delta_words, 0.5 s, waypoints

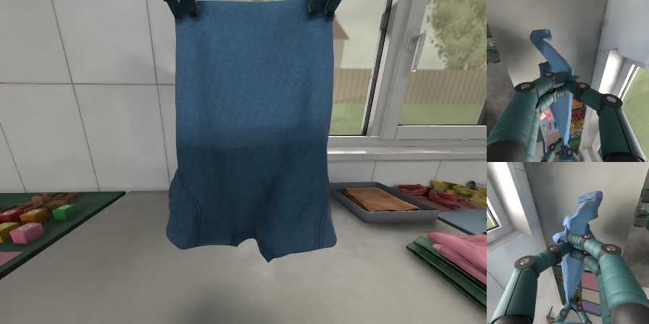R 111 -158 278, -9 95 30, 0 30 -95, 0, tips 0 -4 142, 12 7 145, -12 7 145. L -84 -158 282, 9 95 31, 0 -31 95, 0, tips 0 5 142, 12 -6 145, -12 -5 145. Base. Head 0 15. Camera 1084, 0 26 97, 100 0 0

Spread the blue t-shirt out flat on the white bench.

R down 1t500516491i500485493m500485493 L right 0 tipleft 1t500483490i500518491m500516492 B500500500 E501500
